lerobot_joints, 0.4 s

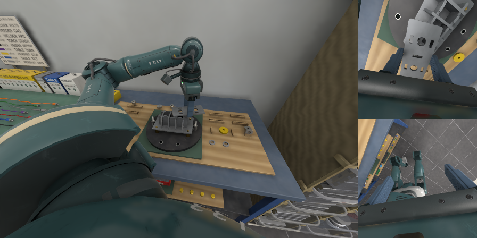R joints 124 46 -73 111 -49 116 -101, 303 -180 344, 0 0 -100, 0 -100 0, 110. L joints 96 75 -79 117 -80 105 11, 373 339 162, -1 0 -100, 53 85 -1, 58. Torso joints 351. Base. Head 49 40. Camera 85 64 439, 50 58 -64, 76 -65 0
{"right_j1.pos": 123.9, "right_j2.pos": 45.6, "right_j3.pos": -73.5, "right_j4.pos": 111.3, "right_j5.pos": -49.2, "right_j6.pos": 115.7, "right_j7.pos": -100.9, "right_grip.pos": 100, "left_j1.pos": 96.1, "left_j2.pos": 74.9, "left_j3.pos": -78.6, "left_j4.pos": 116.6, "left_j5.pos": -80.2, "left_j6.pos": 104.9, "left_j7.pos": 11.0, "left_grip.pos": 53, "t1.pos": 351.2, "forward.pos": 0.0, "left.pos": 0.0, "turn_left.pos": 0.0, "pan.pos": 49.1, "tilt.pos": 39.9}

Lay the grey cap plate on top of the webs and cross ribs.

{"right_j1.pos": 123.9, "right_j2.pos": 45.6, "right_j3.pos": -73.5, "right_j4.pos": 111.3, "right_j5.pos": -49.2, "right_j6.pos": 115.7, "right_j7.pos": -100.9, "right_grip.pos": 100, "left_j1.pos": 94.1, "left_j2.pos": 85.7, "left_j3.pos": -77.2, "left_j4.pos": 117.0, "left_j5.pos": -81.6, "left_j6.pos": 105.4, "left_j7.pos": -17.6, "left_grip.pos": 42, "t1.pos": 351.2, "forward.pos": 0.0, "left.pos": 0.0, "turn_left.pos": 0.0, "pan.pos": 49.0, "tilt.pos": 39.9}
